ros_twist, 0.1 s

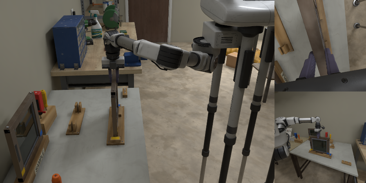R 697 -19 275, 1 0 -100, -100 0 -1, 22. Base. Camera 630 1258 852, -4 -89 -45, -100 5 -1

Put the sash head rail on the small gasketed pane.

twist: {linear: {x: 0.009, y: 0.000, z: -0.035}, angular: {x: 0.00, y: 0.00, z: 0.00}}
gripper: {position: 0.001}
cmd_vel: {linear: {x: 0.000, y: 0.000}, angular: {z: 0.00}}
